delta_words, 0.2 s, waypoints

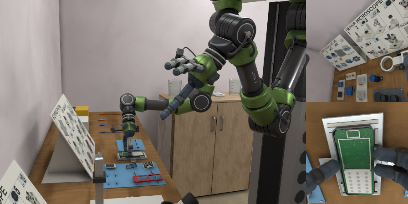R -96 539 1364, 1 100 -5, -19 5 98, 41, tips 0 -30 130, 12 29 131, -12 28 131. L 41 125 687, -69 37 -62, -8 81 58, 126, tips 0 75 145, 12 -74 147, -12 -74 147. Base. Camera 557, 1 21 98, 100 -3 0

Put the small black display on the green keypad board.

R near 3 open 1t500500500i500500500m500500500 L right 0 B500500500
